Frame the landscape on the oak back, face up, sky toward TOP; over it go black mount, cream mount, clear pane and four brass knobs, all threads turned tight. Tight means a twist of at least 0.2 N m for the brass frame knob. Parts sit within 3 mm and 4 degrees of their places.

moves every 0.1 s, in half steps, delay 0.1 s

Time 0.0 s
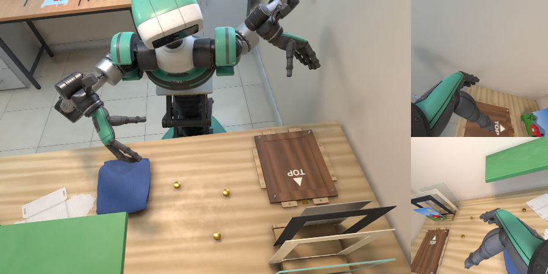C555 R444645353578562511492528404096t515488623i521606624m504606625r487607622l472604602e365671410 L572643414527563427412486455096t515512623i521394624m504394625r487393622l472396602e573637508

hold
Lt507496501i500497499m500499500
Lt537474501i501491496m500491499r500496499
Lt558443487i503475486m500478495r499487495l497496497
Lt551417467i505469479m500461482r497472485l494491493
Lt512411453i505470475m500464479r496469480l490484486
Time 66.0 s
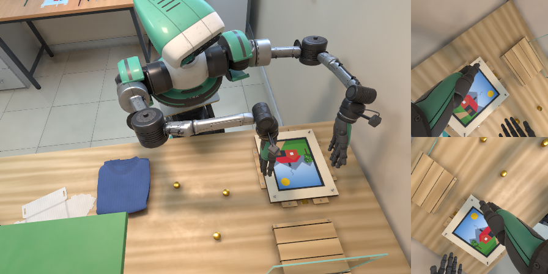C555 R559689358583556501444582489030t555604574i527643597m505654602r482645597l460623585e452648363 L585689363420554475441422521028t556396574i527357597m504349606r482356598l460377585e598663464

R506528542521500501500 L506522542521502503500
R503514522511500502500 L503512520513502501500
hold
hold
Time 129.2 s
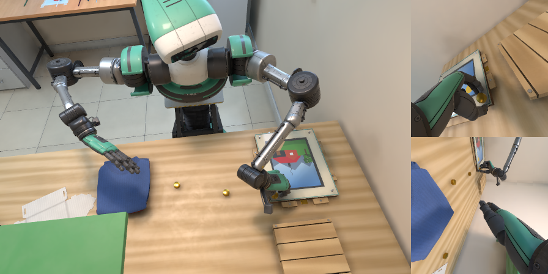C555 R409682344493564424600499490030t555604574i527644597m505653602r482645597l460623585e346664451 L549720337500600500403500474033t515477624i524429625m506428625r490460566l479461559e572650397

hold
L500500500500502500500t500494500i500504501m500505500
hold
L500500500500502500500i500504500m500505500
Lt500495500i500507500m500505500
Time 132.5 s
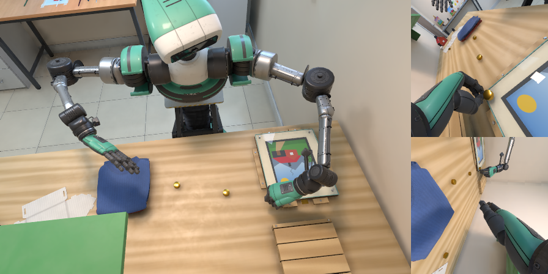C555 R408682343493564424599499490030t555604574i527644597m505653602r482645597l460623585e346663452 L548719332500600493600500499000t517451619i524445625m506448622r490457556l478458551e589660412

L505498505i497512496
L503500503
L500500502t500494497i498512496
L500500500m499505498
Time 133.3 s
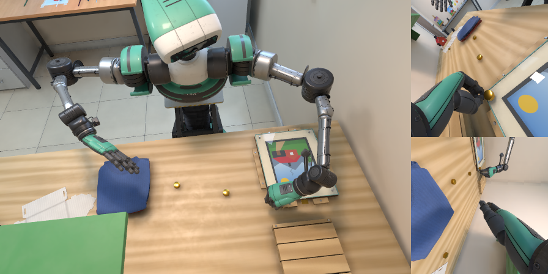C555 R408682344493564424599499490030t555604574i527644597m505653602r482645597l460623585e346663451 L548719331500600493600500498000t516453619i523446625m505449623r490458557l478458551e588660411

L500494502t499526505i501485500m501482502r500502508l501502507
L500474502i500486500m501487501
L500458500500502502500i499493500r500500502
L500466500r500500501l500500501
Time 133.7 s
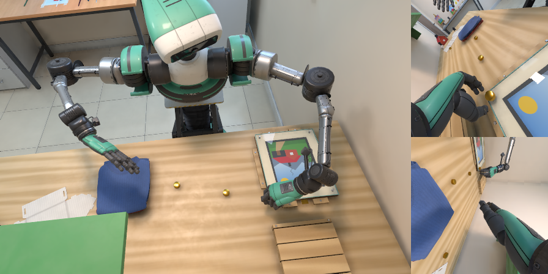C555 R408682344493564424599499490030t555604574i527644597m505653602r482645597l460623585e346664451 L548716332500600494600500500037t515480624i524428625m506428625r490460565l479461559e589659412

L498486500502502500500
hold
L500500500
hold
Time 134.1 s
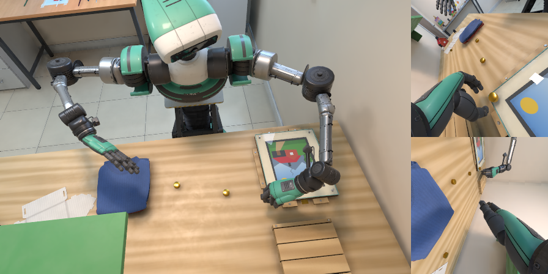C555 R408682344493564424599499490030t555604574i527644597m505653602r482645597l460623585e346664451 L548713331500600494600500499040t515481625i523426625m506426625r490460566l479461559e588658411

hold
L502506518504500501500t500497500i500501500
L504512532509500502500t500492498i500503499m500503499r500499499l500500499
L505520530508500500500t500498500i500502500m500502500r500499500l501500500
L502522518t500495500i500502500m500502500
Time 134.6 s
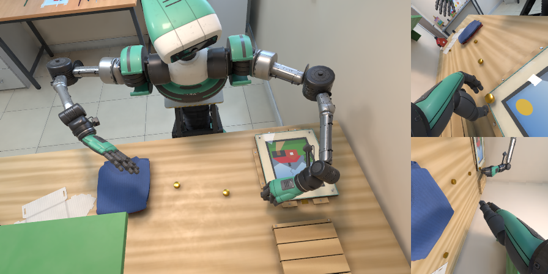C555 R408682344493564424599499490030t555604574i527644597m505653602r482645597l460623585e346664451 L548714335500600497600500499037t515478624i523427625m506426625r490460566l478461559e590659413

L502526508502500500500t501491498i500504499m500504499r500500498l500500498
L501526504t500499500i500501500m500501500r500500501l500500501
L500516500t500504500l500500501
L498506500t499507501
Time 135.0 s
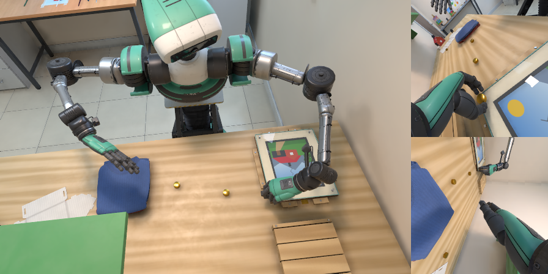C555 R408682344493564424599499490030t555604574i527644597m505653602r482645597l460623585e346664451 L549720337500600499600500499027t516472623i523430625m506430624r490460564l479461558e590661414

Lt499507501
Lt499506501
Lt499501501i500502500m500502500
Lt500497500i500504500m500504500
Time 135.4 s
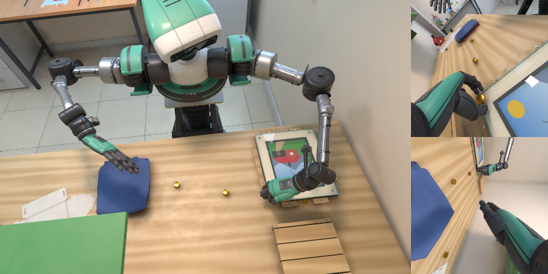C555 R408682344493564423599499490030t555604574i527644597m505653602r482645597l460623585e346663451 L549720337500600499600500498032t515476624i523429625m506429625r490459566l479461560e590661414

L502504500500502502500i500504500m500504500
L502504500t500496500i500504500m500504500
L500504500500502500500i500504500m500504500
L500504500500502500500t500496500i500504500m500504500
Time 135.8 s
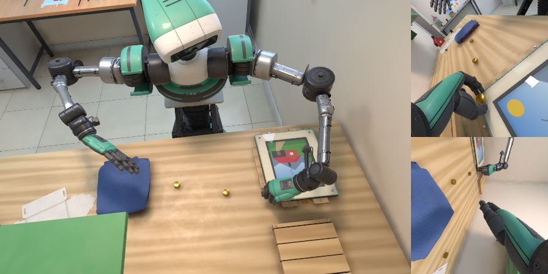C555 R408682344493564423599499490030t555604574i527644597m505653602r482645597l460623585e346663451 L549720337500600499600500498026t516474624i523433625m506434625r490459566l479461560e590661414

L500504500500508500500t499495500i500499500m500504500
L502504500500532500500i500499500m500504500e481496472
L502504500502558500500t499499500i500502500m501500500
L501504498502574501500t499492498i499509498m500504498r500500498l500500499
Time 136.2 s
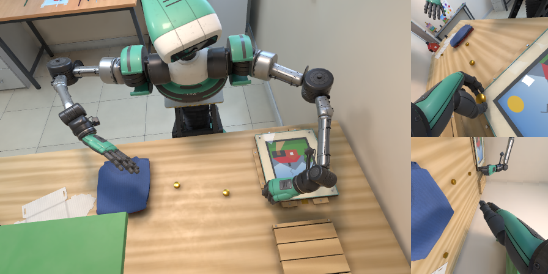C555 R408682344493564423599499490030t555604574i527644597m505653602r482645597l460623585e346664451 L549720337500600499598500482023t516472625i524431626m506437626r490459566l479461560e589661411

L501504498502580501500t499484495i499516496m500507497r500500497l500500497
L502502500500584500500t500477492m499510496l501500497e441500442
L503502503500584500500i500518495r500500497
L508502506501584498500m500504498r500500497l501499497
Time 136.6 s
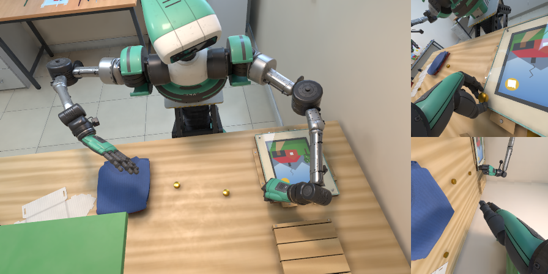C555 R408682343493564424599499490030t555604574i527644597m505653602r482645597l460623585e346664452 L548720336499600498574500432019t517471624i522428627m506444622r490460564l479461557e577662399

L512502507503578495500t502480493
L518500508503552495500r500500497l500500498
Lt504489496i501519495m500501500r500500497l500500498
Lm500502500l500500498
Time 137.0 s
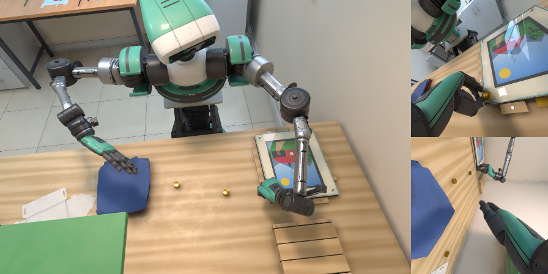C555 R407682344493564424599499490030t555604574i527644597m505653602r482645597l460623585e346664452 L545720336498600500538501408003t514456620i520431626m506446621r490460560l479460554e567662392

Li502518495r500499497l500499498
Lt504492497i502519495m500503499l500499498
hold
Lt503499500i502514497m500498501r500500501l500500501
